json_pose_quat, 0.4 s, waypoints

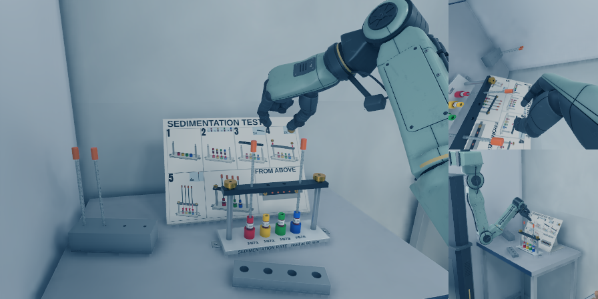R 567 -65 283, 62 -25 -75, 49 86 12, 17, tips 19 31 148, 20 82 150, 8 52 89, -14 48 79. Base. Camera 57 292 394, 88 -39 -27, -40 -92 2
{"arm": {"position": [0.567, -0.065, 0.283], "rotation": [0.354, 0.261, 0.897, -0.035], "gripper": 0.017, "thumb": [0.019, 0.031, 0.148], "index": [0.020, 0.082, 0.150], "middle": [0.008, 0.052, 0.089], "ring": [-0.014, 0.048, 0.079]}, "base": [0.000, 0.000, 0.000]}

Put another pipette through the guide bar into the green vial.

{"arm": {"position": [0.609, 0.077, 0.279], "rotation": [0.353, 0.102, 0.930, 0.025], "index": [0.020, 0.081, 0.150], "middle": [0.008, 0.052, 0.090]}}
